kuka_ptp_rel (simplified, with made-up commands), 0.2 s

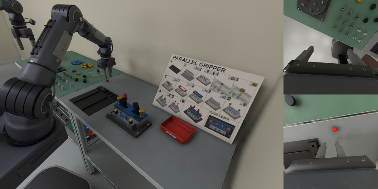R joints -20 57 -25 65 1 62 -61, 602 -144 64, -1 0 -100, 92 -40 -1, 30. L joints -1 12 -3 94 -20 74 3, 434 297 230, 0 0 -100, 0 -100 0, 110. Torso joints 527. Base. Camera -172 -666 494, 80 28 -53, 35 -94 4

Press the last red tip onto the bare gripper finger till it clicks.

R: PTP_REL {A1 0.35, A2 5.44, A3 0.74, A4 -7.84, A5 0.45, A6 2.58, A7 2.22}
L: PTP_REL {A1 -0.02, A2 -0.08, A3 0.01, A4 0.09, A5 -0.01, A6 -0.02, A7 0.02}
